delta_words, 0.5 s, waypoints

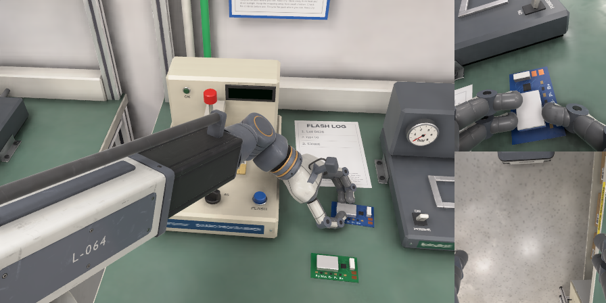R 287 274 -61, 0 100 0, 10 0 99, 126, tips 0 -75 146, 12 74 147, -12 74 147. L 212 685 567, 75 64 -15, -36 21 -91, 19, tips 0 19 131, 12 -15 130, -12 -19 131. Camera 696, -2 68 73, 100 3 0

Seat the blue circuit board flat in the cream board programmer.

R away 1 L up 11 away 1 tipaway 0 close 16t500494496i500503498m500506497
